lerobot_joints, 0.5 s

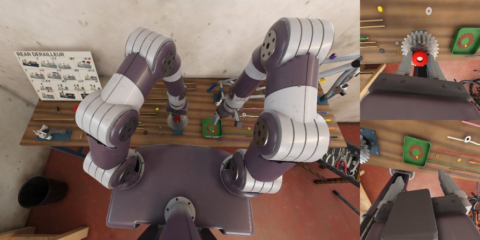R joints 1 17 36 118 0 10 -24, 334 -192 976, 0 0 -100, 39 -92 0, 93. L joints -28 29 35 102 -1 14 -162, 354 34 937, 0 0 -100, -18 -98 0, 40. Torso joints 816. Base. Camera 2 3 1669, 41 2 -91, 5 -100 0
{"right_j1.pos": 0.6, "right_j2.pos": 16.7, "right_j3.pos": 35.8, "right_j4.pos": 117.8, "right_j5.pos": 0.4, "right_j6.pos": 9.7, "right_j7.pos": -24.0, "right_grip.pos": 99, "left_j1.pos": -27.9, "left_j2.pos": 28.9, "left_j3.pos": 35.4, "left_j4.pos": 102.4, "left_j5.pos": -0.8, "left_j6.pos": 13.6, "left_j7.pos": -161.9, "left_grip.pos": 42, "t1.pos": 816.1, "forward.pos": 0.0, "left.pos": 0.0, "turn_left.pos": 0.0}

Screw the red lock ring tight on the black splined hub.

{"right_j1.pos": 0.6, "right_j2.pos": 16.7, "right_j3.pos": 35.7, "right_j4.pos": 117.8, "right_j5.pos": 0.3, "right_j6.pos": 9.8, "right_j7.pos": -24.0, "right_grip.pos": 99, "left_j1.pos": -27.7, "left_j2.pos": 28.8, "left_j3.pos": 35.5, "left_j4.pos": 102.4, "left_j5.pos": 1.1, "left_j6.pos": 13.2, "left_j7.pos": -164.5, "left_grip.pos": 58, "t1.pos": 816.0, "forward.pos": -0.1, "left.pos": 0.0, "turn_left.pos": 0.0}
